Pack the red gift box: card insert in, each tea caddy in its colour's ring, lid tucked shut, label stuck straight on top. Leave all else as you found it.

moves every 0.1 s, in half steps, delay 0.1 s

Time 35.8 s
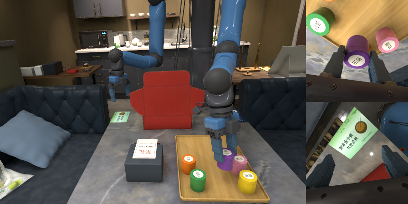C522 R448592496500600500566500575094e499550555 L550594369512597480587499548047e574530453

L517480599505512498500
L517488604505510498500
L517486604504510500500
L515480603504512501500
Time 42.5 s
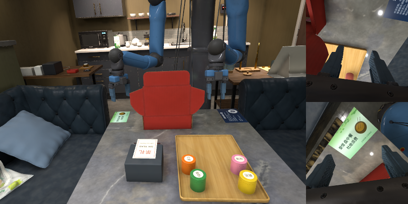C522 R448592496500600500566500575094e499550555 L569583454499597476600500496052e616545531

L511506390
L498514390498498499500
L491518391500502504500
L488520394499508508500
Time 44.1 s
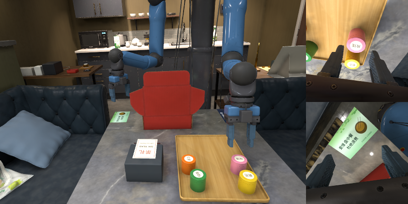C522 R448592496500600500566500575094e499550555 L566595381498597476600500494052e587544472

L498518493498500499512
L497536486
L498542484
L499544487
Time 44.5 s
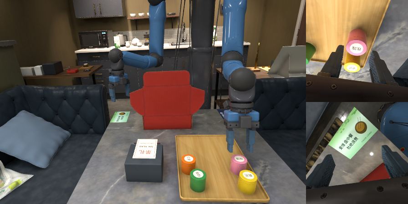C522 R448592496500600500566500575094e499550555 L566600380499597476600500494052e587543471

L498546493
L498542499
L500524500
hold
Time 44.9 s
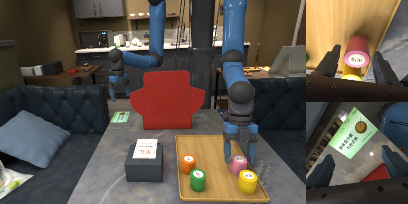C522 R448592496500600500566500575094e499550555 L565610378499597476600500494064e586542469

hold
hold
L499500502500500500480
hold
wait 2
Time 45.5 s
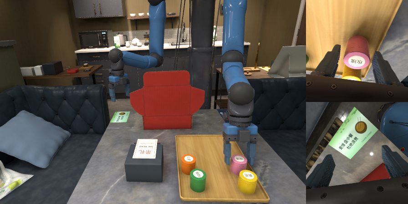C522 R448592496500600500566500575094e499550555 L565611378499597476600500494064e586542469

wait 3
L500498500500500500496
hold
hold
L500472500
L501444503
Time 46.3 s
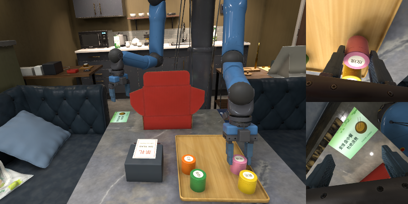C522 R448592496500600500566500575094e499550555 L565611378499597476600500494047e586542469

L510430519
L518430541
L525448568502498501500
L531468590
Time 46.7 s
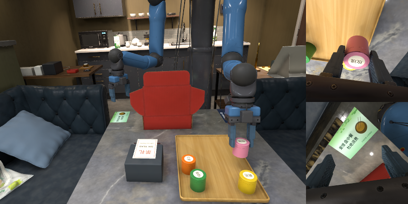C522 R448592496500600500566500575094e499550555 L567596382499597475600500494047e588545474

L530474598503498497500
L523472599506500496500
L513468598504502495500
L504468598500502496500
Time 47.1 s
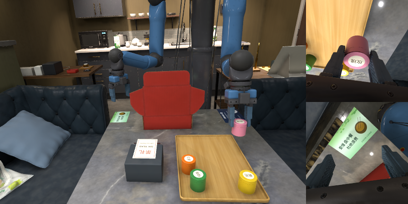C522 R448592496500600500566500575094e499550555 L574588406500597478600499495047e593550492

L495472599494498500500
L491478600490494505500
L488486603493494506500
L486494602497494507500
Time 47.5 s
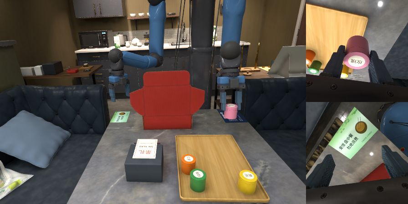C522 R448592496500600500566500575094e499550555 L573583428500596472600499497047e599550513

L483498603505496504500
L482502605513498501500
L471506600520502499500
L453506591522506500500
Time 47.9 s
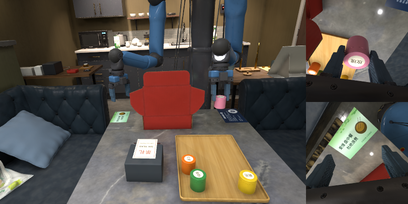C522 R448592496500600500566500575094e499550555 L570582448499597475600501500047e610547529

L430504569515508500500
L411504545507508498500
L399506522500506500500
L393508505493504502500
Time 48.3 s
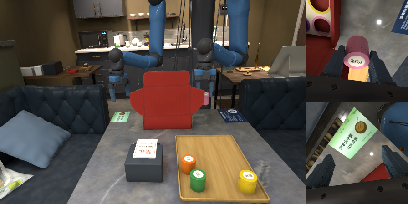C522 R448592496500600500566500575094e499550555 L553583465499599485600500495047e615547521

L394512495490500503500
L405518490490498503500
L431524490491496501500
L455528493494494500500
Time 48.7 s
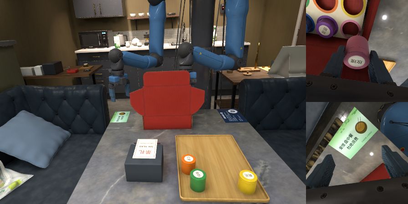C522 R448592496500600500566500575094e499550555 L532587464499598478600500495047e604550509

L480518496
hold
hold
hold
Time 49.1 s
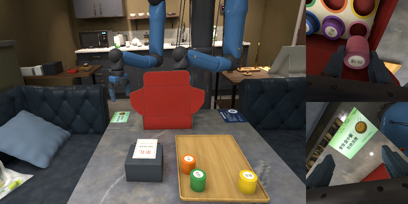C522 R448592496500600500566500575094e499550555 L528590463499597476600500497047e600551507

L500522500498498499500
L498544499
L498554499
L500552500
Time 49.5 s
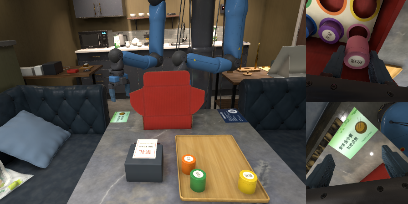C522 R448592496500600500566500575094e499550555 L528595463500597475600500498047e601551508

L502542501
L502528501
L500522500
L500522500
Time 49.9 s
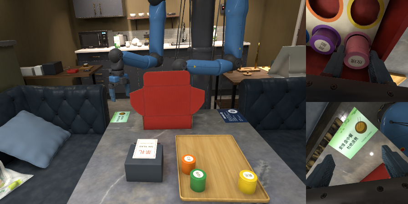C522 R448592496500600500566500575094e499550555 L528605463500597475600500498047e602550508

L500524500
L500526500
L500516500
L500504500
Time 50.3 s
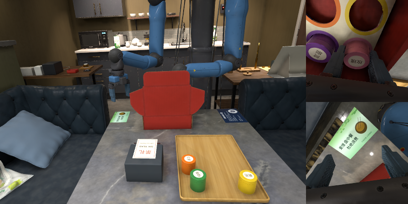C522 R448592496500600500566500575094e499550555 L528610463500597475600500498047e602550508

hold
hold
L500500500500500500510
L500500500500500500505
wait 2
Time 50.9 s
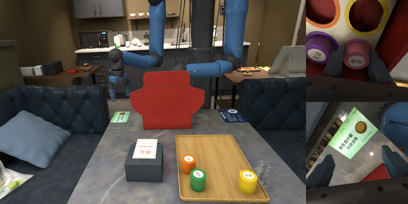C522 R448592496500600500566500575094e499550555 L528611463500597475600500498054e602550508

hold
hold
hold
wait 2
L500472500
